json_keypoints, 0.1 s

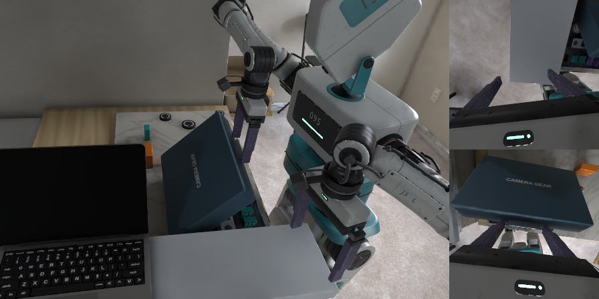R 331 -60 1126, 5 -1 -100, -22 -98 0, 104. L 350 320 1147, 0 0 -100, 0 -100 0, 128. Base. Camera 770 664 1749, -38 -70 -61, -91 40 10
{"right": {"points": [325.1, -58.2, 1246.1, 345.1, 0.9, 1126.3, 317.7, -120.1, 1126.2]}, "left": {"points": [349.9, 319.9, 1266.9, 349.9, 245.9, 1146.9, 349.8, 393.9, 1146.9]}, "base": [0.0, 0.0, 0.000]}

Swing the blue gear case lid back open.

{"right": {"points": [325.0, -58.2, 1245.1, 345.1, 0.9, 1125.3, 317.8, -120.1, 1125.2]}, "left": {"points": [349.7, 319.9, 1267.0, 349.7, 245.9, 1147.0, 349.7, 393.9, 1147.0]}, "base": [0.0, 0.1, 0.000]}
